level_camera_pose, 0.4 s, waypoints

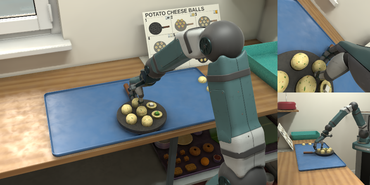R -1 720 986, 0 100 0, -45 0 89, 34, tips 15 21 125, 23 71 125, 6 71 125. Base. Camera 775, 0 57 82, 100 -1 0
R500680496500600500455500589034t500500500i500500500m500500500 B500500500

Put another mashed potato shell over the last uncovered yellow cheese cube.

R500680496500600500455500589042t500495500i500504500m500504500
